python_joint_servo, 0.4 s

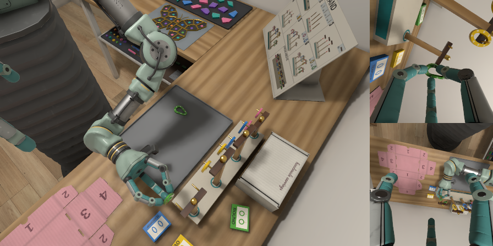R joints 106 10 -84 92 -116 122 132, 452 22 436, 0 0 -100, 0 100 0, 142, tips 0 -82 147, 71 41 147, -71 41 147. L joints 46 26 -97 90 1 -112 27, 595 193 129, 94 33 -11, -22 81 54, 23, tips 0 19 146, 16 -9 146, -18 -11 146. Torso joints 496. Base. Camera 742 191 690, -46 23 -86, 50 87 -3
right.servo_j([1.853, 0.167, -1.460, 1.600, -2.020, 2.126, 2.308])
right.gripper.move(0.142)
right.move_thumb(0.000, -0.082, 0.147)
right.move_index(0.071, 0.041, 0.147)
right.move_middle(-0.071, 0.041, 0.147)
left.servo_j([0.808, 0.454, -1.685, 1.570, 0.026, -1.953, 0.469])
left.gripper.move(0.023)
left.move_thumb(0.000, 0.019, 0.146)
left.move_index(0.016, -0.009, 0.146)
left.move_middle(-0.018, -0.011, 0.146)
torso.move(0.496)
base.move(0.000, 0.000, 0.000)

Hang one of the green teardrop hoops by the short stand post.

right.servo_j([1.853, 0.167, -1.460, 1.600, -2.020, 2.126, 2.307])
left.servo_j([0.841, 0.437, -1.700, 1.472, 0.024, -1.868, 0.517])
left.gripper.move(0.008)
left.move_thumb(0.000, 0.016, 0.144)
left.move_index(0.011, -0.006, 0.144)
left.move_middle(-0.013, -0.007, 0.144)
